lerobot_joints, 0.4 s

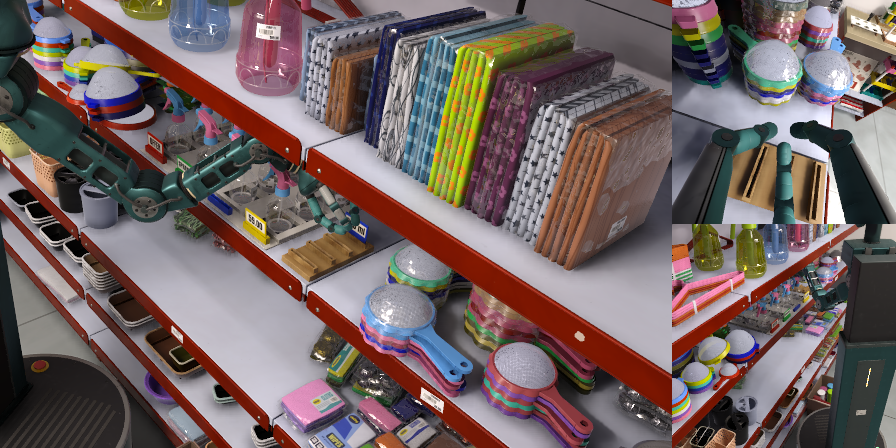R joints -19 43 86 -3 -59 129, 743 135 464, 72 -33 -61, -56 -80 -22, 18, tips 0 -18 152, 15 9 152, -15 9 152. Torso joints 588. Base. Camera 940 -1126 1315, -14 82 -56, 96 25 12
{"j1.pos": -18.7, "j2.pos": 43.2, "j3.pos": 86.3, "j4.pos": -3.2, "j5.pos": -58.6, "j6.pos": 129.3, "grip.pos": 12, "thumb_x.pos": 0.0, "thumb_y.pos": -17.9, "thumb_z.pos": 152.4, "index_x.pos": 14.9, "index_y.pos": 8.6, "index_z.pos": 152.2, "middle_x.pos": -14.8, "middle_y.pos": 8.6, "middle_z.pos": 152.1, "t1.pos": 587.6, "forward.pos": 0.0, "left.pos": 0.0, "turn_left.pos": 0.0}

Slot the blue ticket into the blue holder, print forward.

{"j1.pos": -23.1, "j2.pos": 49.7, "j3.pos": 71.2, "j4.pos": -7.0, "j5.pos": -51.2, "j6.pos": 131.1, "grip.pos": 12, "thumb_x.pos": 0.0, "thumb_y.pos": -18.0, "thumb_z.pos": 152.4, "index_x.pos": 14.5, "index_y.pos": 8.3, "index_z.pos": 151.8, "middle_x.pos": -14.4, "middle_y.pos": 8.3, "middle_z.pos": 151.7, "t1.pos": 587.5, "forward.pos": 0.3, "left.pos": 0.0, "turn_left.pos": 0.0}
